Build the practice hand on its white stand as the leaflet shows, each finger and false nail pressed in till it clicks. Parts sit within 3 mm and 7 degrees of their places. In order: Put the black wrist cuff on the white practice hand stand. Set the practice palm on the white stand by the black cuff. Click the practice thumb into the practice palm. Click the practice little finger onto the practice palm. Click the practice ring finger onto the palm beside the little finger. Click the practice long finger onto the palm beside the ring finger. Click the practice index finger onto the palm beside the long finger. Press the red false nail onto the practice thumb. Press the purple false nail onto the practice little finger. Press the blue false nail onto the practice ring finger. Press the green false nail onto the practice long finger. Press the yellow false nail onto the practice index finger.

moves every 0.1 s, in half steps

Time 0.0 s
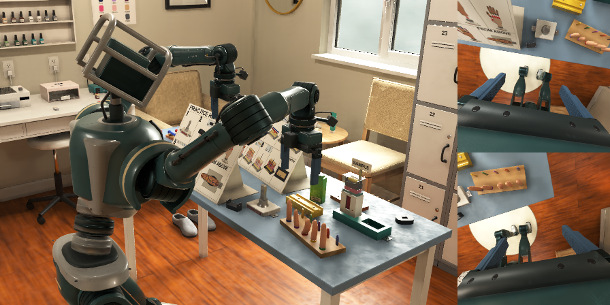C520 R549629556500600501552501415110e511573491 L498618639500600500553500415110e435576678

hold
R500496500 L500496500
R500486500e500486500 L500486500e500486500
R500470500e500468500 L500470500e500468500
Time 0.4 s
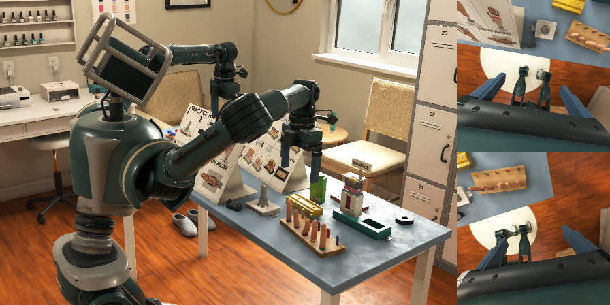C520 R549627556500600501552501415110e511572491 L498616639500600500553500415110e435575678

R500458500e500458500 L500456500e500458500
R500448500e498456500 L500448500e500456498
R500450500e498456502 L500450500e500456498
R500456500e500458500 L500456500e500458500
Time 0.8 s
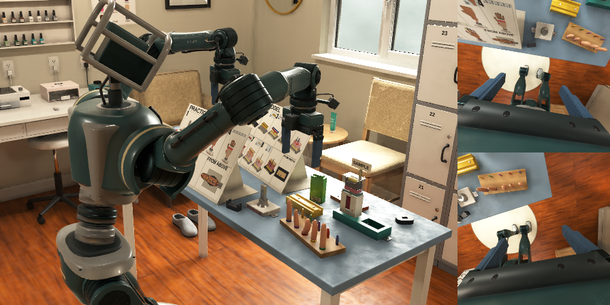C520 R549617556500600501552501415110e510562492 L498605639500600500553500415110e435566678

R500460500e500458500 L500460500e500458500
R500458500e500458500 L500458500e500458500
R500458500e500458500 L500460500e500458500
R500460500e500458500 L500460500e500458500
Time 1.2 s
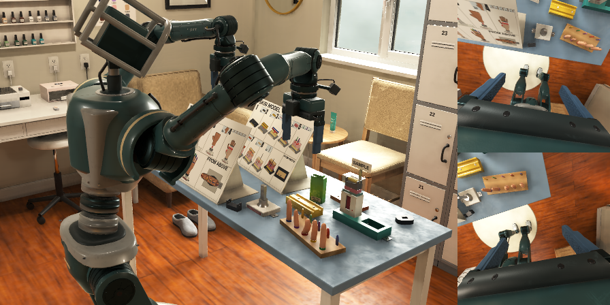C520 R549607556500600501552501415110e510553492 L498596639500600500553500415110e435557678

R500462500e500460500 L500460500e500460500
R500462500e500460500 L500460500e500460500
R500462500e500460500 L500462500e500460502
R500468500e502462498 L500470500e500462504
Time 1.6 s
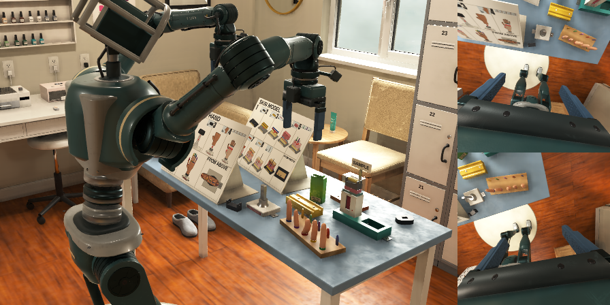C520 R549599556500600501552501415110e510544492 L498588639500600500553500415110e435548678

R500482500e502474498 L500484500e500474504
R500496500
hold
hold
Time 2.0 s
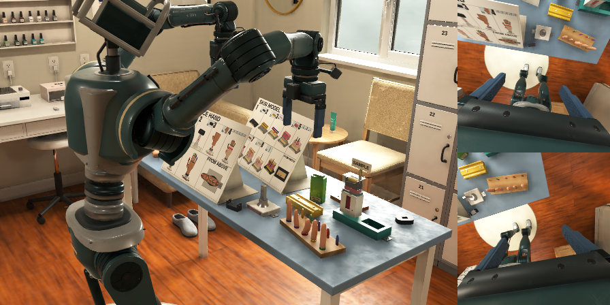C520 R549598556500600500552501415110e511541491 L498587639500600500553500415110e435545679

hold
hold
B502499495
B506498486
B511497476
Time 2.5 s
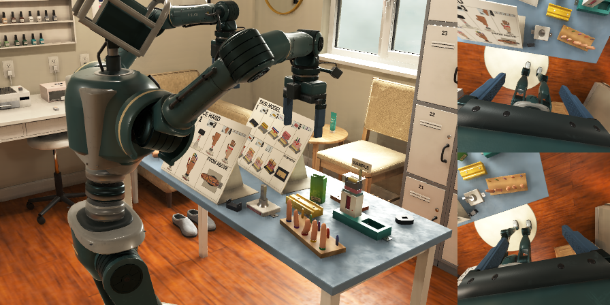C520 R549598554500600500551500414110e510541490 L500587638500600500551500414110e438545678

B516495466
B520493457
B523491449
B526490442
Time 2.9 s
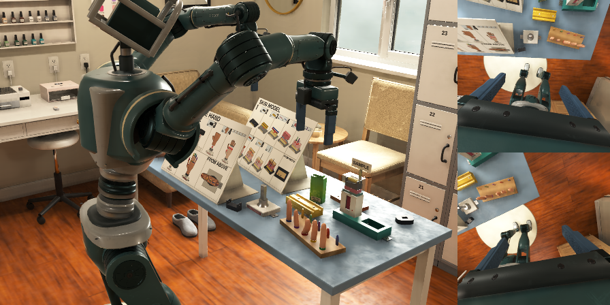C520 R555598540500600501540501408110e508541481 L517587630500600500540500408110e460545677

B529489435
B531489429
B533488425
B535487422
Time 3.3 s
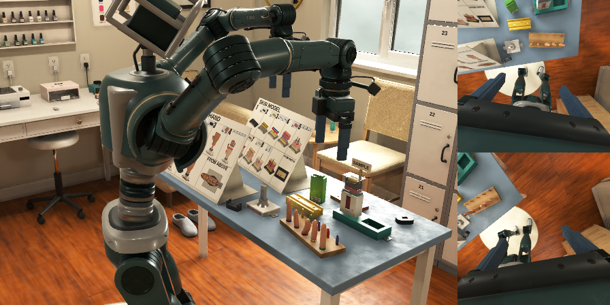C520 R560598515500600501520501402110e502541467 L541587611500600500520500402110e496545669

B536486420
B536485419
B535486420
B534487422
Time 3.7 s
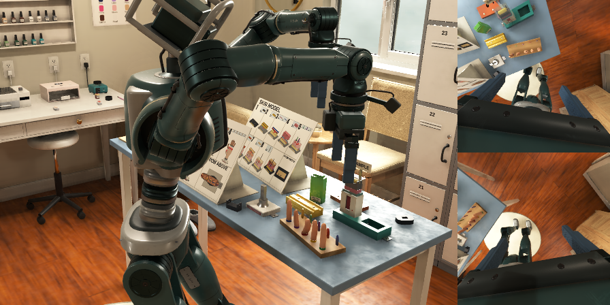C520 R559598485500600501495501400110e491541453 L565587582500600500496500400110e534545650

B533487425
B532488429
B529489435
B526490442
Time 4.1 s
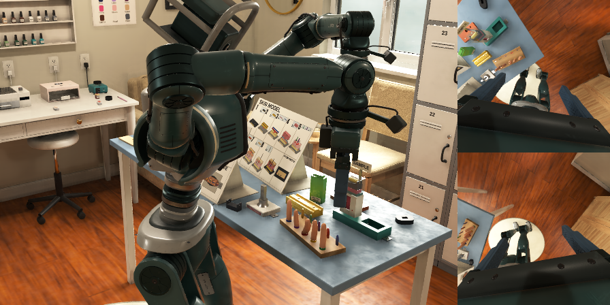C520 R553598460500600501474501403110e479541443 L579587553500600500475500403110e563545626

B523492449
B519494457
B515495466
B511496476
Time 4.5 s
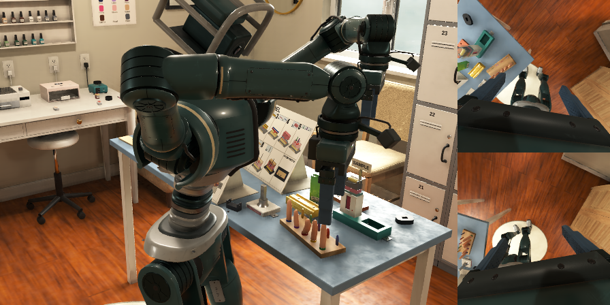C520 R546598445500600501461501408110e471541438 L584587534500600500462500408110e578545609

B506498486
hold
hold
hold
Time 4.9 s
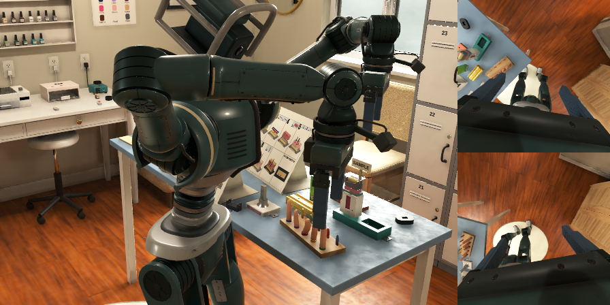C520 R544598442500600501459501409110e469541437 L584587531500600500460500409110e581545605

hold
hold
hold
hold
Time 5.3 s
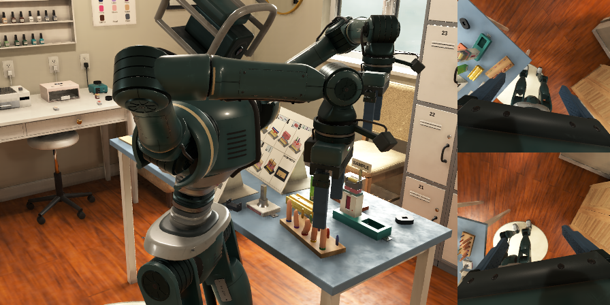C520 R544598442500600501459501409110e469541437 L584587531500600500460500408110e581545605

L507508511500490500460
L514518522500476500460
L524530537500462500460
L531536549500452500500
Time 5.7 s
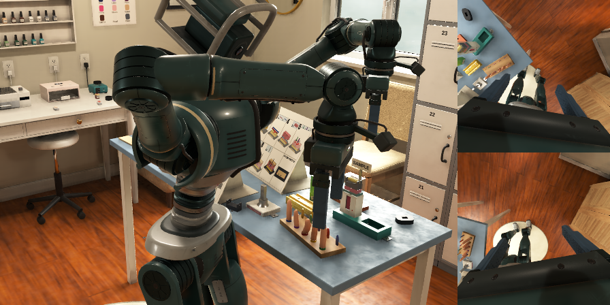C520 R544598442500600501459501409110e469541437 L587590535501600500475500403089e582546610

L536542558500444502500
L538546560500438500500e498516558
L540548560500436500500e494514556
L538546560500438500500e494518554
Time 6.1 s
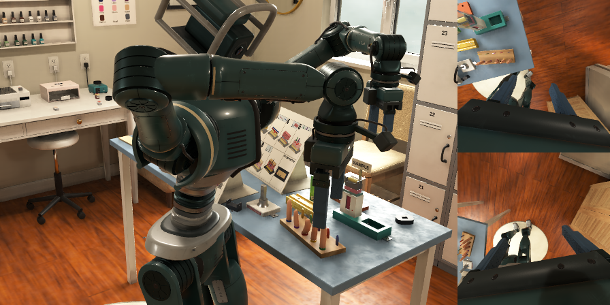C520 R544598442500600501459501409110e469541437 L596600548500600500520500402067e581550622

L538546560500438500500e495522550
L540546560500438500500e493522548
L540546560500438500500
L540548560502438500500
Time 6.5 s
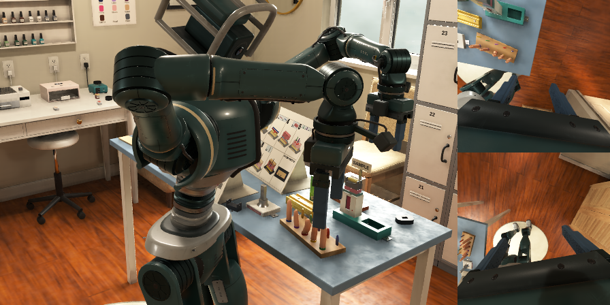C520 R544598442500600501459501409110e469541437 L604610561500600500562500422067e580555633

L540548560502438500500
L540546560500438500500
L538546560500438500500
L540546560500436500500
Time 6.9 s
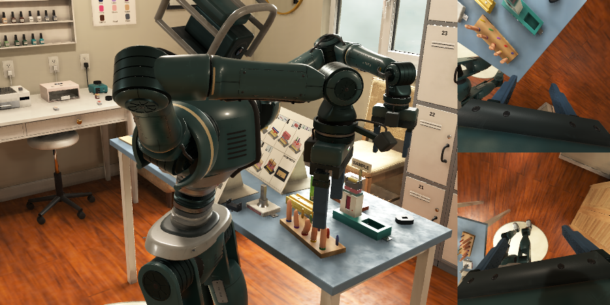C520 R544598442500600501459501409110e469541437 L613620574500600500591500458067e578561641

L540548560500436500500e493536533
L540548560500438500500e495544534
L540546560502438498500e495544530
L540546560502438498500
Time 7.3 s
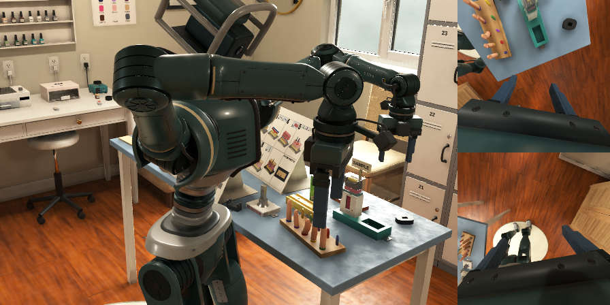C520 R544598442500600501459501409110e469541437 L622631588500600500600500505067e577570648

L540548560500438500500
L540548560500438500500
L540546562500438500500e494530516
L540546560500438498500
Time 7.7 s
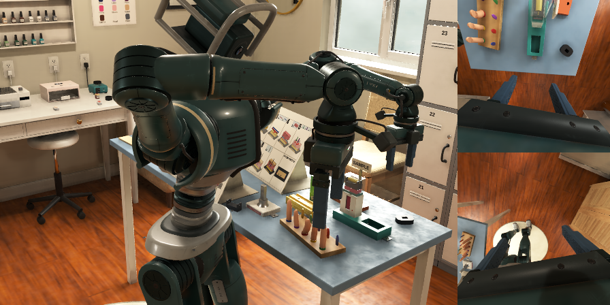C520 R544598442500600501459501409110e469541437 L630641601500600500587501550067e576576652

L540546560502438498500
L540546560502438500500
L540548560500438500500
L540546560500438498500
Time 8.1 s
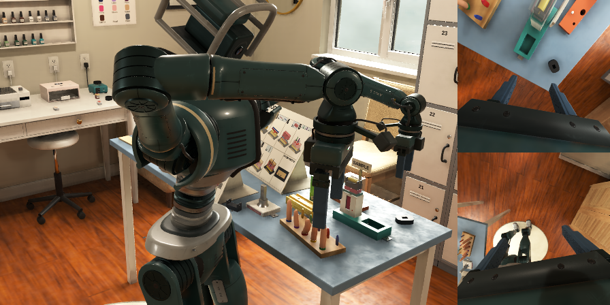C520 R544598442500600501459501409110e469541437 L638650612499600500559500581067e576580653

L540544560500438498500
L538544558500440500500
L533542552502448500500
L528538543502456498500
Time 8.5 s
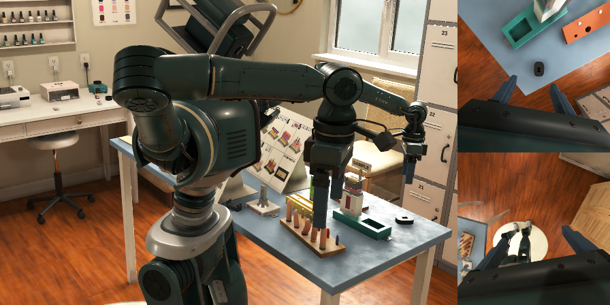C520 R544598442500600501459501409110e469541437 L647661627499600500513500599067e579584650

L521530532500468498500
L514522522500478500500
L507512511500488500500
L504504502
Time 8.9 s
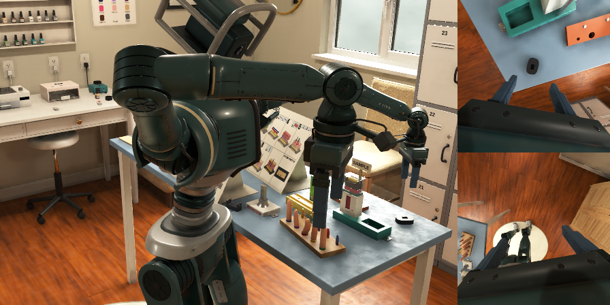C520 R544598442500600501459501409110e469541437 L650666631500600500494500600067e581587648

hold
hold
L504516496
L507536495
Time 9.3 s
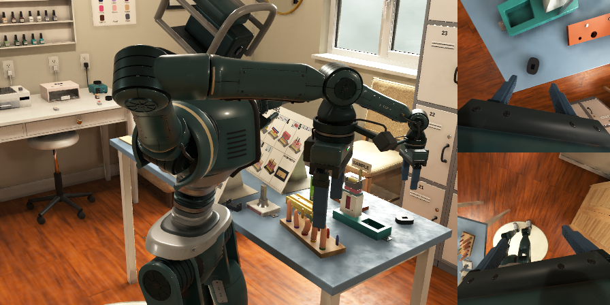C520 R544598442500600501459501409110e469541437 L651668631500600500494500600067e581588647

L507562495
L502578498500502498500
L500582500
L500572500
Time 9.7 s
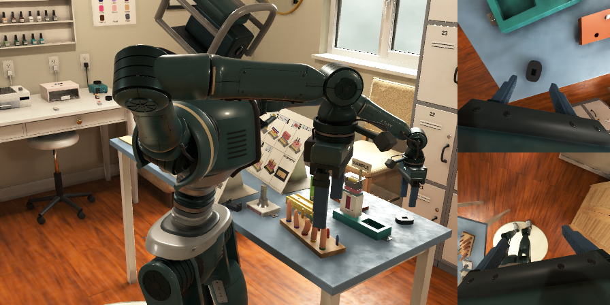C520 R544598442500600501459501409110e469541437 L651685631500600500495500600067e584595642

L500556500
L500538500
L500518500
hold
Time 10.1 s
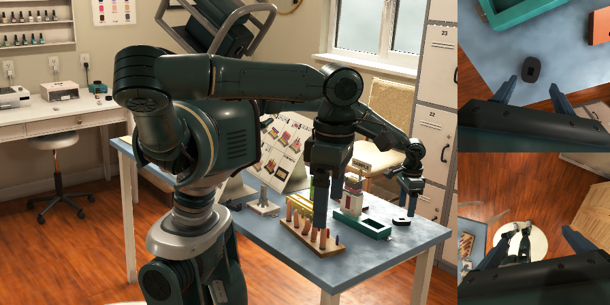C520 R544598442500600501459501409110e469541437 L651692631501600500495500600067e585600639

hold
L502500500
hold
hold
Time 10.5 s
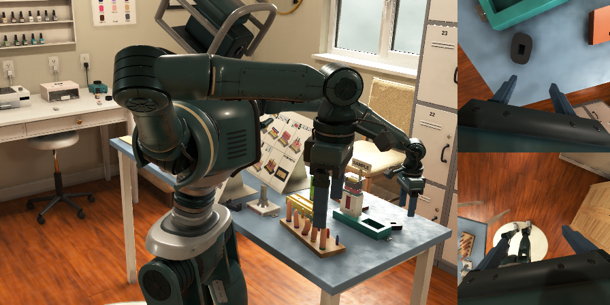C520 R544598442500600501459501409110e469541437 L652692631501600500495500600067e585601639

hold
L483502488
L466502474
L453500465
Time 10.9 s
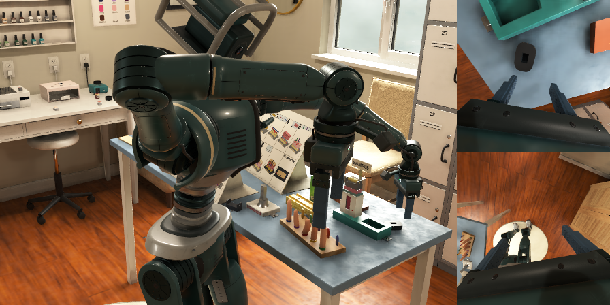C520 R544598442500600501459501409110e469541437 L647692627501600500495500600067e584599641

L446502460500502500500
L453502465
L468502475
L483502486
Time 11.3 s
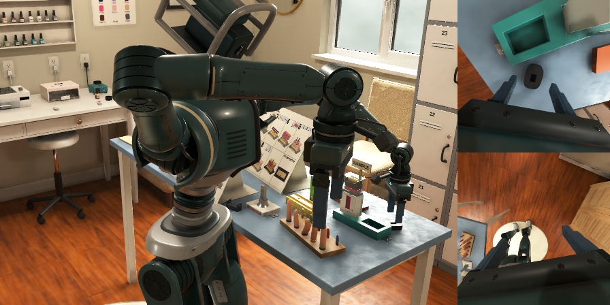C520 R544598442500600501459501409110e469541437 L638692620501600500496500600067e581595647

hold
hold
hold
L500518500498502502500
L502534502
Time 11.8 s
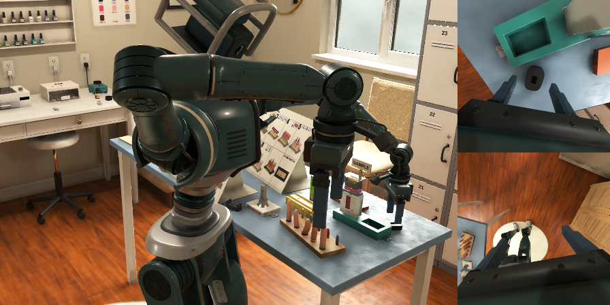C520 R544598442500600501459501409110e469541437 L638694620500600500497500600067e581596646

L502538502500502500500
L502530500
L500522500
L500514500
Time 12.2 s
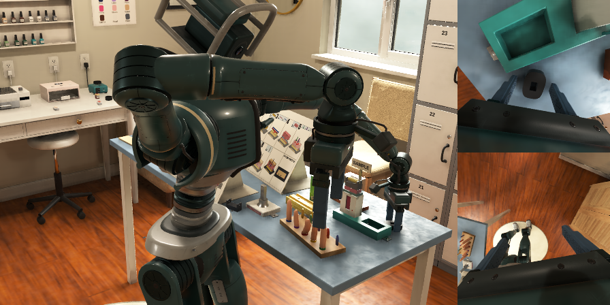C520 R544598442500600501459501409110e469541437 L638701621500600499498501600067e583600643

hold
L500502500
L500500502500500500460
L500500502500500500460
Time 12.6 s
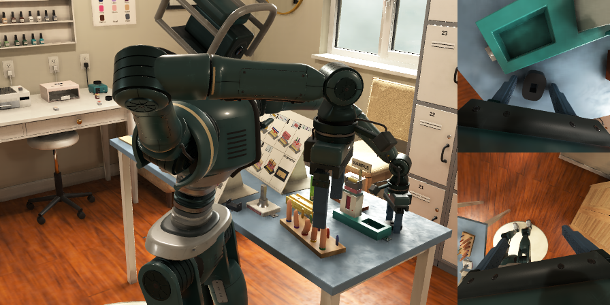C520 R544598442500600501459501409110e469541437 L638701620500600499498501600062e583600643

L500500500500500500460
L500500500500500500460
L500500500500500500460
L500500500500500500490
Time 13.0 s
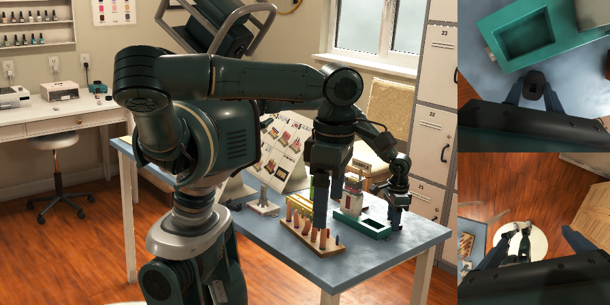C520 R544598442500600501459501409110e469541437 L638701621500600499498501600039e583600643

L500500500500500500490
L500500500500500500490
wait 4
L500478500
L500450500
L500416500
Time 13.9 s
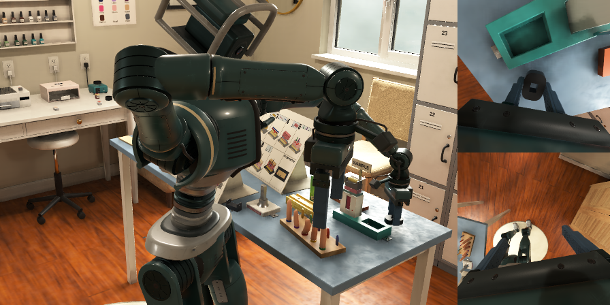C520 R544598442500600501459501409110e469541437 L638694621501600499498501600039e582597645

L500392498
Re500502500 L500376498500500502500e476448534
L495376491500504502500
L474402457500520502500
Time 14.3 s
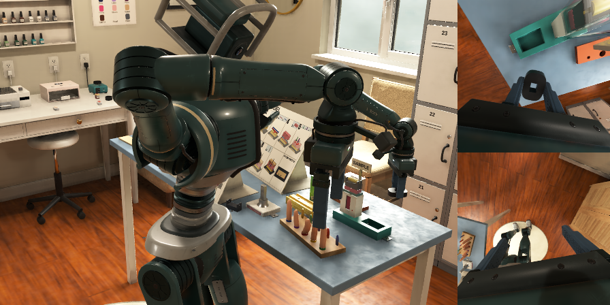C520 R544598442500600501459501409110e469541437 L638668619501600499500501600039e576587653

L452436421500536502500
L440468397502546502500
L433490389500552502500
L432500382500554500500e528486465
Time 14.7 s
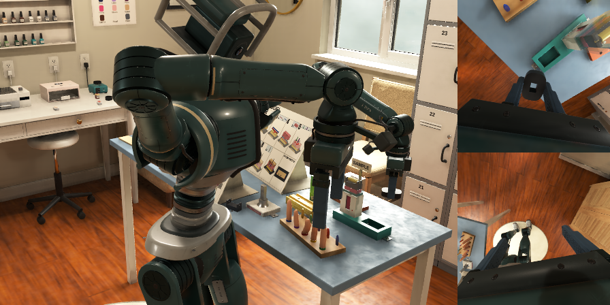C520 R544598442500600501459501409110e469541437 L624663597500600500535500594039e577584652

L432500384498554500500e533486455
L432500384498554502500e536488447
L430500384500552502500e539488436
L432500384500552500500e540486424
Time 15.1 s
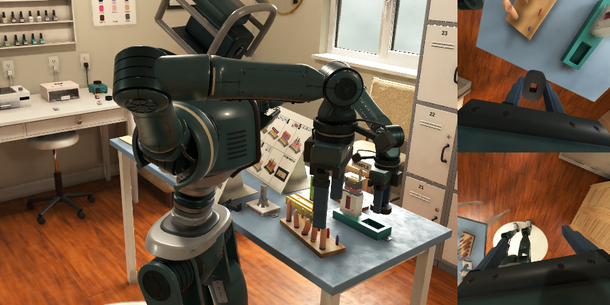C520 R544598442500600501459501409110e469541437 L609663572500600500569500572039e585581640

L431500386500554500500
L431500386498554502500
L431500386498552502500
L432500384500552500500
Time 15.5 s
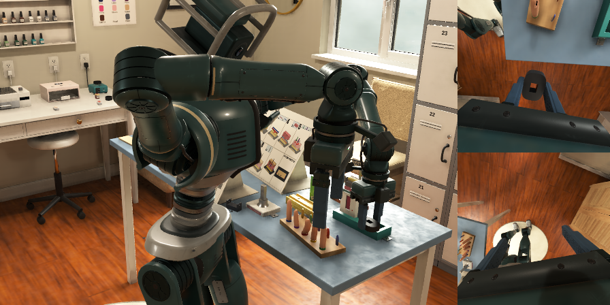C520 R544598442500600500459501409110e469541437 L594663547500600500592500539039e593580620

L432500384500554500500e516498383
L433500387498554500500e506498384
L433500387498552500500
L433502387500552500500
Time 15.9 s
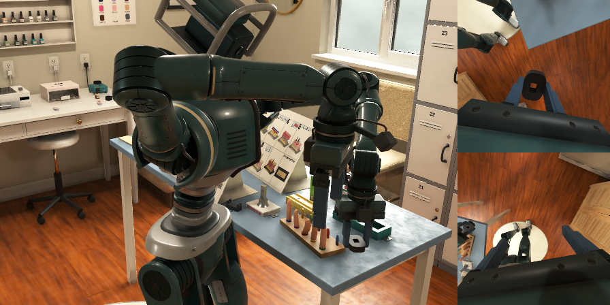C520 R544598442500600500459501409110e469541437 L580663522500600501600500500039e594581594

L434502385500554500500
L432502384498552500500
L435502389498550500500
L444500402498546500500
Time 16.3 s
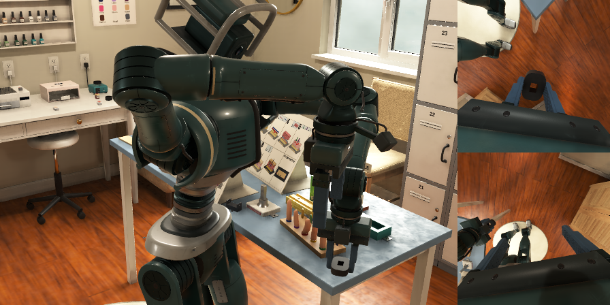C520 R544598442500600500459501409110e469541437 L565663497500600501593501462039e587585569

L452500417498538500500
L464502438498528500500
L476500457498520500500
L490500479498510500500
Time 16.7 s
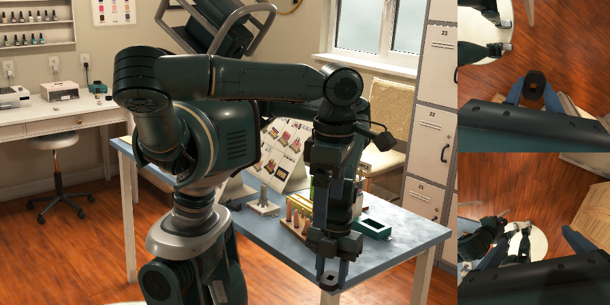C520 R544598442500600501459501409110e469541437 L558663486500600500584500446039e579588555

L499500494
hold
hold
B500500501
B497503507
